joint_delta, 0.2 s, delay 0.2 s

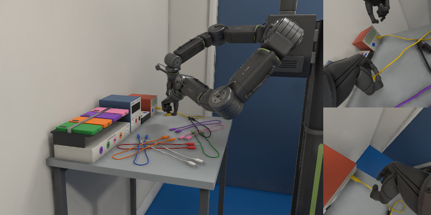R joints 92 25 -119 76 86 -73 152, 588 -173 913, 14 36 -92, -10 -92 -37, 6, tips 14 26 90, 15 53 92, 5 36 62, -8 34 56, -18 33 50. L joints 34 23 -53 97 28 -63 19, 523 21 867, 2 -1 -100, -82 57 -3, 0, tips 15 -31 90, 16 -46 91, 5 -38 54, -9 -35 48, -18 -35 44. Torso joints 785. Base. Camera 175 1392 1255, 27 -93 -24, -96 -28 1

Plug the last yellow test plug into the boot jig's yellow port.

R500500500501500500500501t500500499i500500500m500500500l500500500 L584520454380829576086500t501497499i500503499m500500500r500500500l500500500 B500500500
